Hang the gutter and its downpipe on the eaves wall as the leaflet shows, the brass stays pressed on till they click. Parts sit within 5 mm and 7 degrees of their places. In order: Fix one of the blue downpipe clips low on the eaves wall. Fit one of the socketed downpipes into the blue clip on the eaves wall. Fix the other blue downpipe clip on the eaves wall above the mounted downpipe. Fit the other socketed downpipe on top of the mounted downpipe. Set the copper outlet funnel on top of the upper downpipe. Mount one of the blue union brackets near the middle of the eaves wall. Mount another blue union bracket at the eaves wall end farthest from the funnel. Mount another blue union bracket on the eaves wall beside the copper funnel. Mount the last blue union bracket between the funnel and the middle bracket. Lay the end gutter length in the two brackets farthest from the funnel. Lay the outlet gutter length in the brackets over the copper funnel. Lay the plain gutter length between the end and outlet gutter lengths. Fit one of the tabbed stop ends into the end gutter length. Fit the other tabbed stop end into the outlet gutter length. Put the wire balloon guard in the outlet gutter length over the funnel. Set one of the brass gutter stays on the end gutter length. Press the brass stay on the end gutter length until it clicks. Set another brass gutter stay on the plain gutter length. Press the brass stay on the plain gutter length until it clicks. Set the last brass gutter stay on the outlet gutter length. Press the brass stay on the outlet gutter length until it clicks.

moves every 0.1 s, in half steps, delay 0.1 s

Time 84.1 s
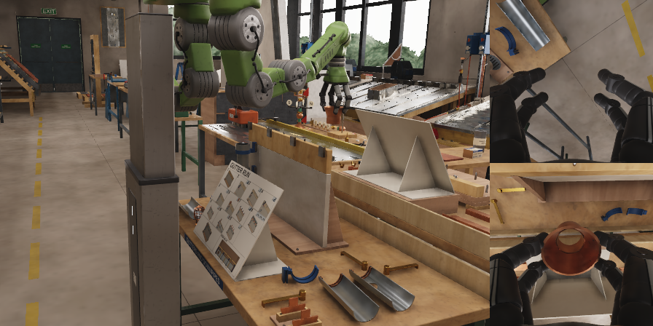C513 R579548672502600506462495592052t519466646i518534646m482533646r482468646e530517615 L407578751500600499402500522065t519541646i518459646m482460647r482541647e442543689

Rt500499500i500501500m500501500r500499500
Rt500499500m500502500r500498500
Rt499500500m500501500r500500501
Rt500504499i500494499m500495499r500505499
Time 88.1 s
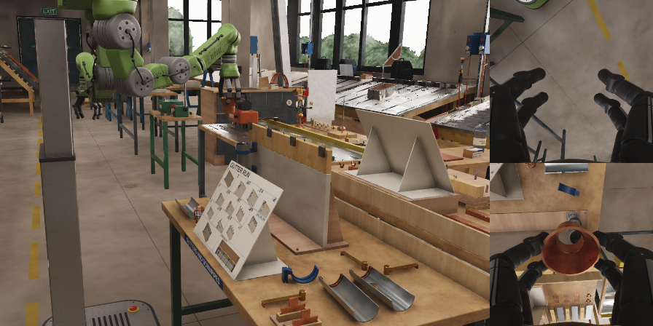C513 R484548735502600506462495592051t519466646i518533646m482532646r482467646e435518679 L312578815500600500402500522065t519541646i518459646m482460647r482541647e347543752

R525552528t500499500i500501500m500501500r500499500e516516518
R535566533501500498500t500498500i500502500m500502500r500498500
R541572534t500499500i500501500m500501500r500499500
R541572534t500502500i500497499m500497499r500503499
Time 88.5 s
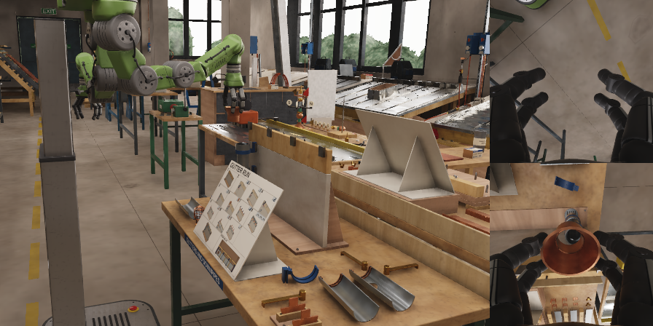C513 R489559741502600506462496592055t519464646i518535646m482534646r482465646e439522683 L312578815500600499402500522065t519541646i518459646m482460647r482541647e347543752

R536570531t500507499i500490498m500490498r500510498
R528562525t500513498i500482496m500482496r500518496
R514552513t500511498i500484497m500484497r500516497
R502536501t500506500i500490499m500490499r500510499
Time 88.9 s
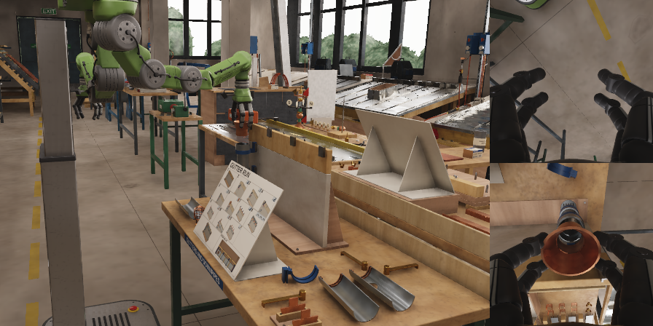C513 R497575748502600505462496592051t519466646i518533646m482532646r482467645e444525689 L312578815500600500402500522065t519541646i518459646m482460647r482541647e347543752

R499516498501500498500t500502500i500495500m500495500r500505500
Rt499500500i500498500m500498500r500502500
R499498496t500499500i500499500m500500499r500500501
Rt500499500i500501500m500501500r500499500
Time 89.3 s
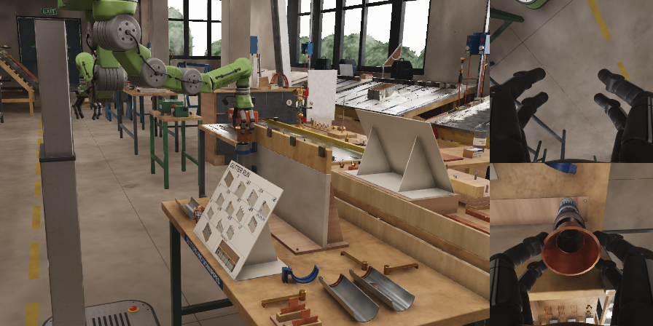C513 R498580749503600506462496592052t519466646i518534646m482533646r482467646e444527689 L312578815500600500402500522065t519541646i518459646m482460647r482541647e347543752

Rt500498500i500502500m500502500r500498500
R498502499t500499500r500499500
R497508497499500498500t500502500i500498500m500498500r500503500
R497510497t500506500i500491499m500491499r500509499
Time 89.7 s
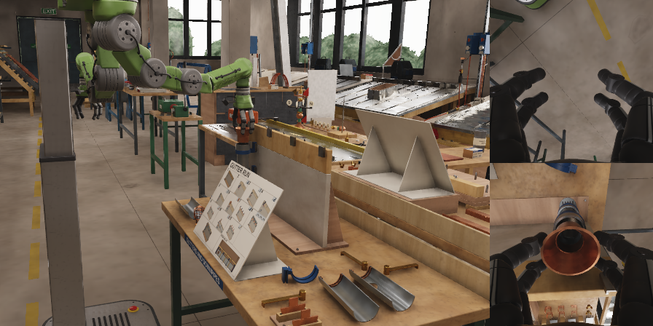C513 R498581749503600506462496592056t519463646i518535646m482535646r482465646e444528689 L312578815500600499402500522065t519541646i518459646m482460647r482541647e347543752

R497508497t500512498i500483497m500483497r500517497
R499508496t500510498i500485497m500486497r500514497
R499510496t500505499i500492498m500492498r500508498
R499510496t500502500i500496499m500496499r500504499
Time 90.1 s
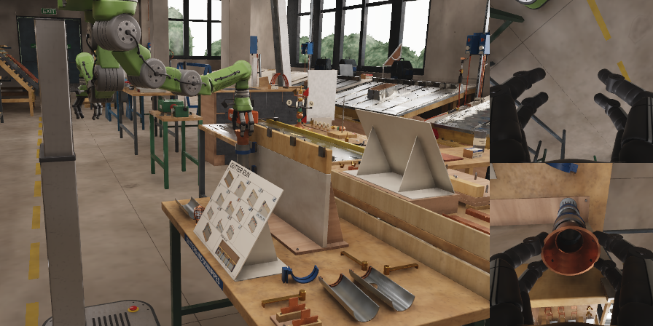C513 R498583749504600506462496592051t519466646i518533646m482533646r482467646e444529688 L312578815500600500402500522065t519541646i518459646m482460647r482541647e347543752

R499508498t499500500i500498500m500498500r500501500
R499508498t500499500i500499500m500499500r500499500
R499508496t500499500i500501500m500501500r500499500
R499510496t500499500i500502500m500502500r500499500
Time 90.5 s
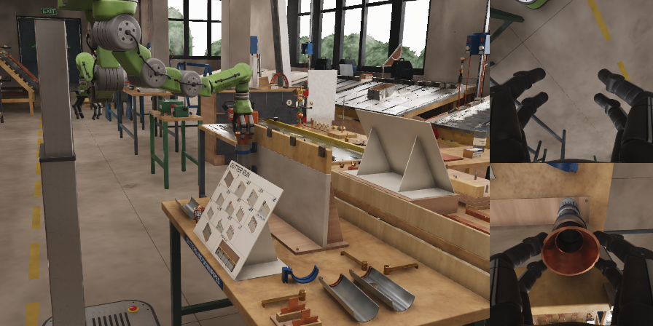C513 R498586749504600506462496592054t518465646i518534646m482534646r482466646e444529688 L312578815500600500402500522065t519541646i518459646m482460647r482541647e347543752

R499510496i500501500m500501500r500501500
R497508497t500503499i500495499m500495499r500505499
R497506497t500507499i500489498m500489498r500510498
Rt500509499i500486498m500487498r500513498
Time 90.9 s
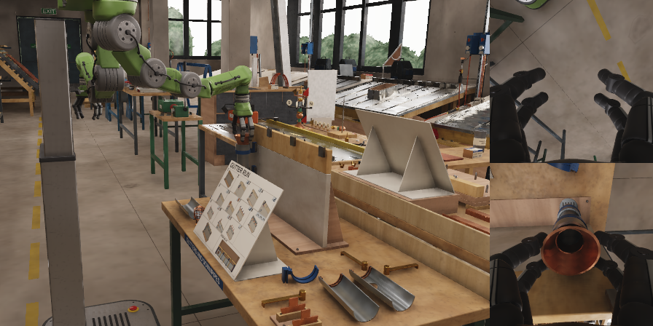C513 R498588749504600506462496592055t519464646i518535646m482534646r482466646e443530688 L312578815500600500402500522065t519541646i518459646m482460647r482541647e347543752

Rt500505500i500492499m500492499r500508499
Rt500502500i500496500m500497500r500504500
Rt499500500i500499500m500499500r500501500
Rt500501500i500499500m500499500r500501500
Rt500501500i500499500m500499500r500501500
Rt501500500i500500499m500500499r500500499
Rt500499500i500501500m500501500r500499500
Rt500498500i500502500m500502500r500498500
Rt500497500i500503500m500503500r500497500
Rt500491500i500509500m500509500r500491500
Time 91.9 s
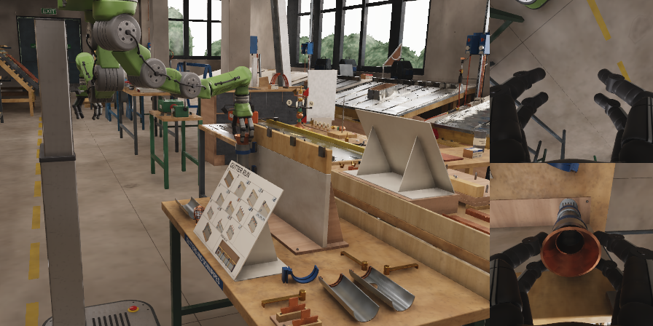C513 R498589749504600506462496592055t519464646i518535646m482534646r482465646e443531688 L312578815500600500402500522065t519541646i518459646m482460647r482541647e347543752

Rt500490500i500510500m500511500r500489500
hold
Ri500505500
hold
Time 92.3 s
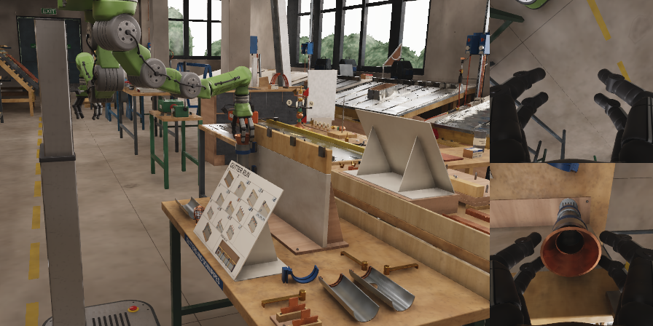C513 R498589749504600506462496592074t519454646i518544646m482544646r482455646e443531688 L312578815500600500402500522065t519541646i518459646m482460647r482541647e347543752

hold
Rm500501501r500499501
R499496498
R499486498
R499470496
R499460496
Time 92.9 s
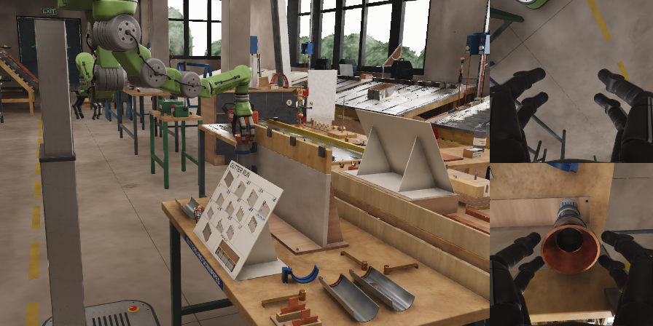C513 R498587749504600506462496592076t519454646i518546646m482546647r482453647e444530688 L312578815500600500402500522065t519541646i518459646m482460647r482541647e347543752

R499458496
R499466496
hold
hold
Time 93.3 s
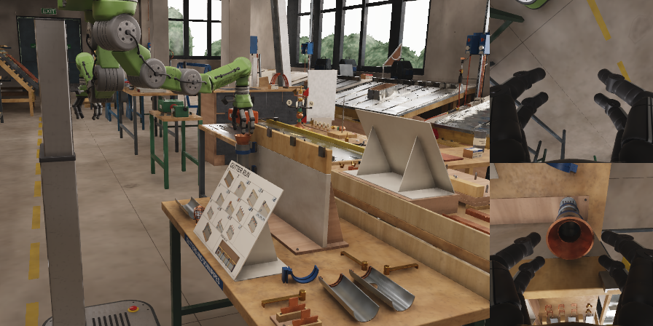C513 R498579749504600506462496592076t519454646i518546646m482546647r482453647e444528688 L312578815500600500402500522065t519541646i518459646m482460647r482541647e347543752

hold
hold
R487486498501504496500t500506501i500494501m500495500r500505500
R470478498504510493500t500512501i500488501m500489500r500511500
R445486497508518491500t500512500i500488500m500488499r500511499
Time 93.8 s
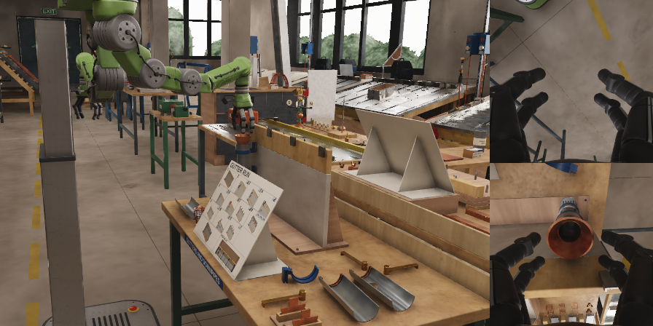C513 R497578749505600506463497593074t519455646i518545646m482545647r482454647e443528688 L312578815500600499402500522065t519541646i518459646m482460647r482541647e347543752

R426498495512524490500t500512500i500488500m500488500r500512500
R425508485512526492500t500505500i500495500m500495500r500510500
R435520477511524495500t500505500i500495500m500495500r500505500
R451548477508518498500t500502500i500498500m500499500r500501500
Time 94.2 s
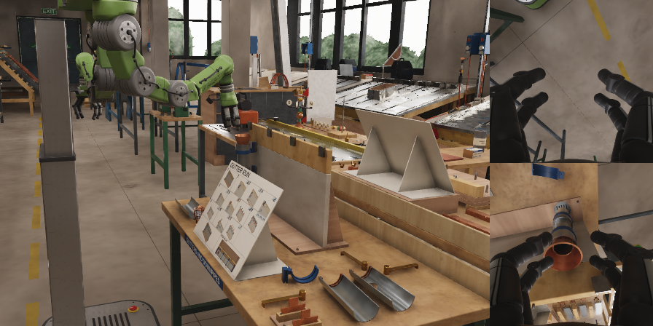C513 R484577748514598512478491597046t519470647i518532647m482532647r482468647e431540682 L311578815500600499402500522065t519541646i518459646m482460647r482541647e347543752

R467578479504512499500t500509498i500488498m500488498r500510498
R476596482502508499500t500501500i500498500m500498500r500502500
R481604485502506499500m500499500
R481606485501506498500
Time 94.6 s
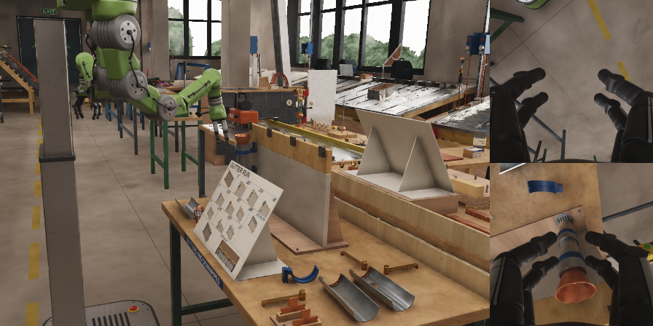C513 R475592744517598514488488599033t519476646i518524646m482525646r482475646e422551674 L312578815500600500402500522065t519541646i518459646m482460647r482541647e347543752

R480606483501506498500
R482608482501504498500
R483608484502504499500
R485606486502504499500
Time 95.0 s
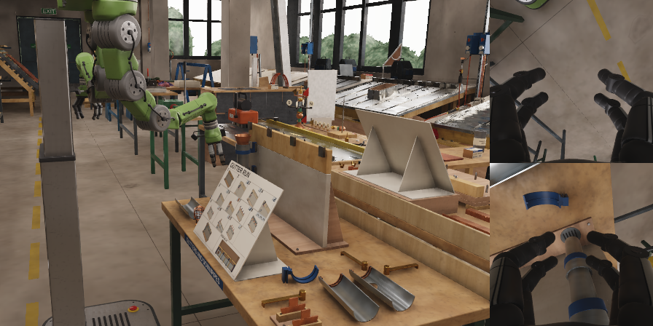C513 R471616742519597514492488599040t519472647i518528647m482528646r482472647e417559668 L312578815500600500402500522065t519541646i518459646m482460647r482541647e347543752

R488598489501504498500
R494578493
R502554499
R502528501502500499500
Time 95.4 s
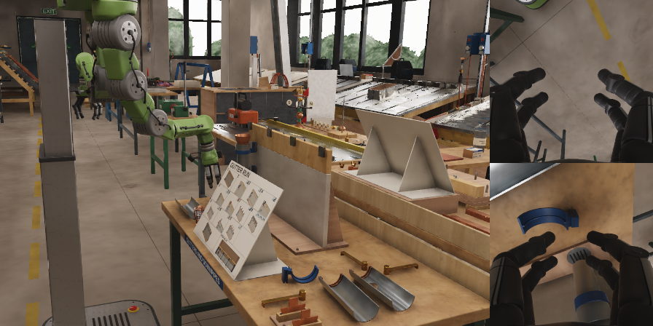C513 R469637740520597513495487599040t519472647i518528647m482528646r482472647e416562667 L312578815500600500402500522065t519541646i518459646m482460647r482541647e347543752

hold
hold
hold
hold
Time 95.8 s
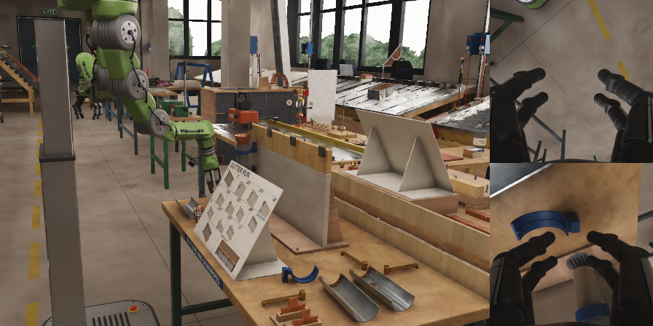C513 R469641740520597514495487599040t519472647i518528647m482528646r482472647e416562668 L312578815500600500402500522065t519541646i518459646m482460647r482541647e347543752

hold
R502498499
hold
hold
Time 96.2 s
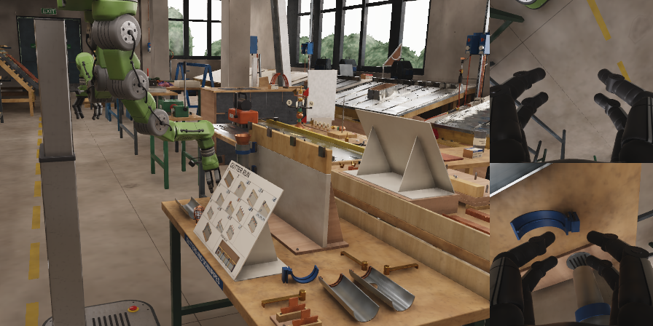C513 R470641740520597514495487599040t519472647i518528647m482528646r482472647e417562668 L312578815500600500402500522065t519541646i518459646m482460647r482541647e347543752

hold
R502522501
R505546503
R507550504
R507540504e518480526
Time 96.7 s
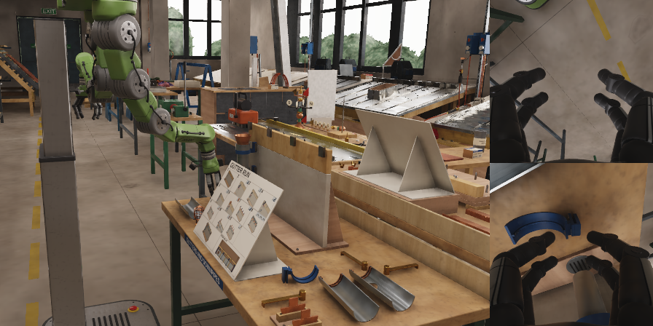C513 R470646741520597514495487599040t519472647i518528647m482528646r482472647e418561670 L312578815500600500402500522065t519541646i518459646m482460647r482541647e347543752

R502522501
hold
hold
hold
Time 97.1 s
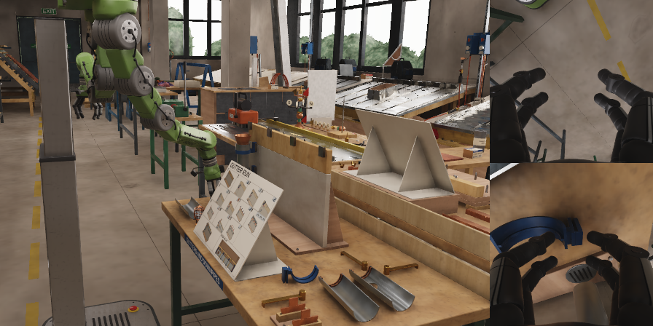C513 R471652742520597514495487599040t519472647i518528647m482528646r482472647e421559674 L312578815500600500402500522065t519541646i518459646m482460647r482541647e347543752

Rt500503500i500497500m500498500r500503500
Rt500509500i500491500m500492500r500508500
Rt500513500i500488500m500489500r500512500
Rt500513500i500488500m500489500r500512500
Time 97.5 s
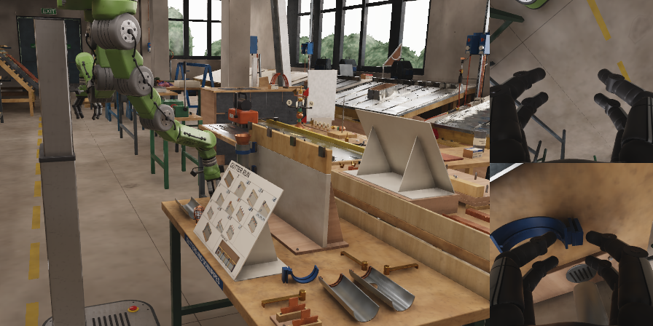C513 R471652741520597514495487599033t519476647i518525647m482525646r482475647e421559674 L312578815500600500402500522065t519541646i518459646m482460647r482541647e347543752

Rt500502499i500498499m500492500
Rt500515493i500476489m500482492r500518492
Rt500529483i500456473m500465478r500534477
Rt500539475i500447460m500458466r500541465
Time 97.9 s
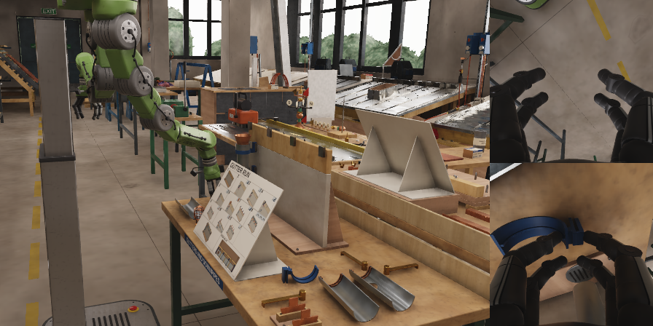C513 R471652741520597514495487599024t519482647i518521647m482512645r482489645e421559674 L312578815500600500402500522065t519541646i518459646m482460647r482541647e347543752

R499496498t500537476m500466473r500534472
R497484497t500537476i500446459m500465473r500535473
R494470495t499537477r500534474
R491462492
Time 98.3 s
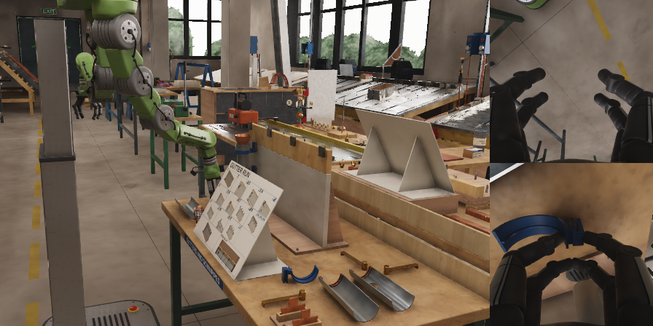C513 R471650741520597514495487599020t519484645i518520646m482505640r482496640e420559673 L312578815500600499402500522065t519541646i518459646m482460647r482541647e347543752

R491464490
R494478493
hold
hold
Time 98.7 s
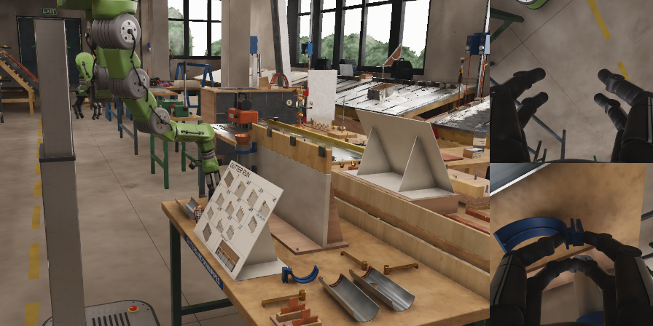C513 R470644740520597514495487599020t518484645i518520646m482505640r482496640e417561669 L312578815500600500402500522065t519541646i518459646m482460647r482541647e347543752

hold
hold
R497480497
R494460493
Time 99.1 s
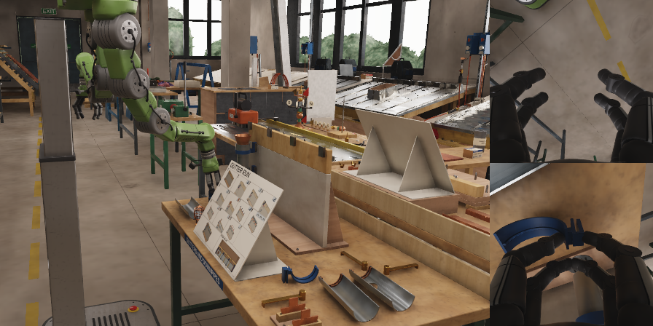C513 R470644740520597514495487599020t518484645i518520646m482505640r482496640e417561669 L312578815500600499402500522065t519541646i518459646m482460647r482541647e347543752

R494446495
R499442496
R499448498
R499462498
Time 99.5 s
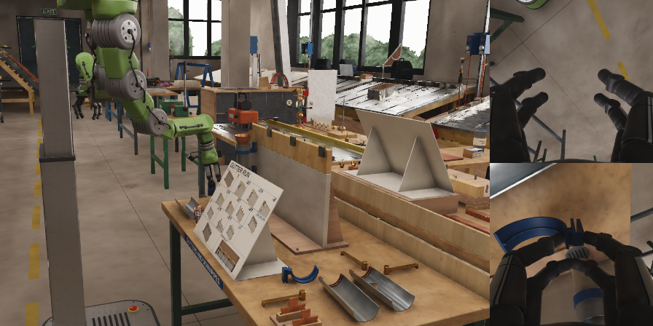C513 R469633740520597514495486599020t518484645i518520646m482505640r482496640e415562666 L312578815500600500402500522065t519541646i518459646m482460647r482541647e347543752

R500480500
R499494498
hold
hold
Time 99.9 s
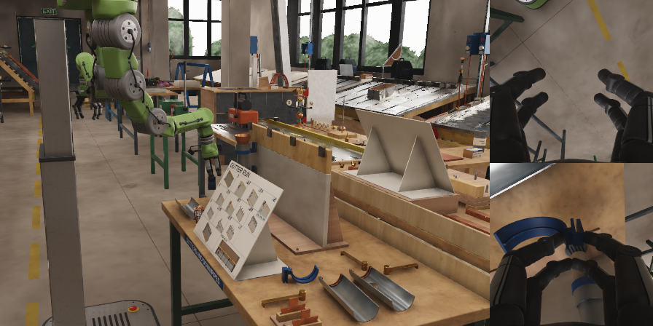C513 R469628740520597514495487599020t518484645i518520646m482505640r482496640e415561666 L312578815500600500402500522065t519541646i518459646m482460647r482541647e347543752

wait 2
Rt501536477i499446459r500535473
R499500496i499446459
Ri499446459
Ri499446459
Ri499446459
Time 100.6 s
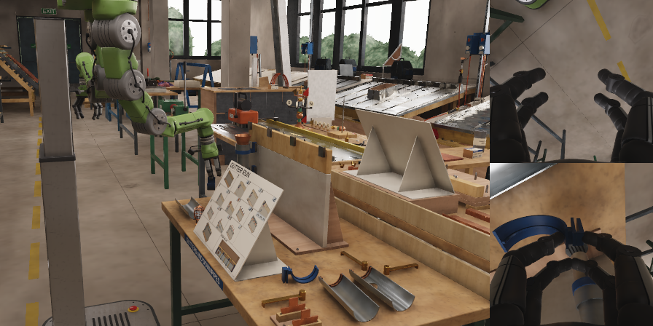C513 R469629740520597514495487599020t519484645i518520646m482505640r482496641e415561666 L312578815500600500402500522065t519541646i518459646m482460647r482541647e347543752

Ri499446459
Ri499446459 B503494500
Ri499446459 B507483500
Ri499446459 B513470501
Rt500536478i499446459 B517460501
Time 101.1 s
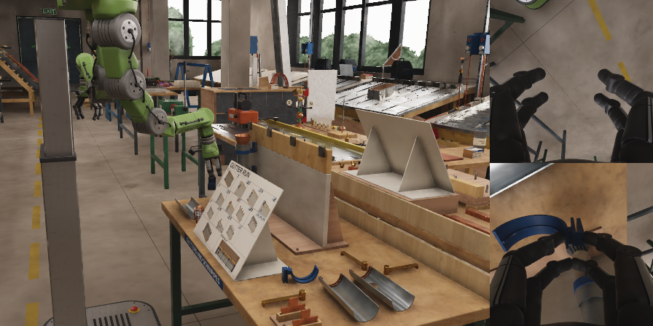C513 R471628738521597514495487599020t519484645i518520646m482505640r482496641e418561663 L313579814500600499402500522065t519541646i518459646m482460647r482541647e349543750

R508500491i499446459 B521451500
Ri499446459 B523446500
Ri499446459 B525444501
Ri499446459 B525444501
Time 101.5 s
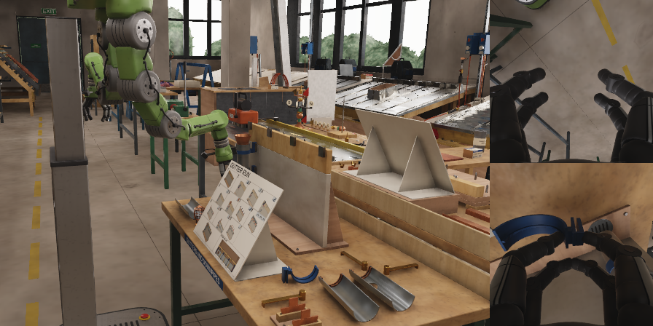C513 R487628722520597514495487599020t519484645i518520646m482505640r482496641e433561648 L330577796500600500402500522065t519541646i518459646m482460647r482541647e365543734

Ri499446459 B523446501
Ri499446459 B520452500
Ri499446458 B517460500
Ri499446458 B514469500
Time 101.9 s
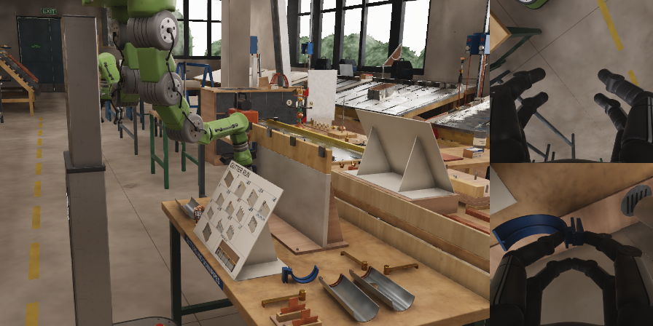C513 R506629704520597514495487599020t519484645i518520646m482505640r482496641e452561630 L348578779499600500402500522065t519541646i518459646m482460647r482541647e383543716

Ri499446458 B509480501
Ri499446458
Ri499446458
Ri499446458
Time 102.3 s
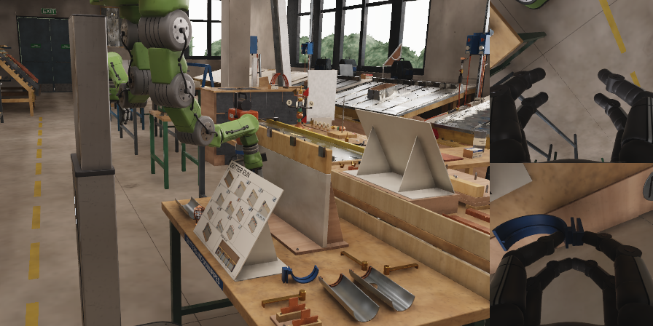C513 R514629696520597515495486599020t519484645i518520646m482505640r482496641e459561623 L356577770499600500402499521065t519541646i518459646m482460647r482541647e390543709

hold
hold
hold
hold
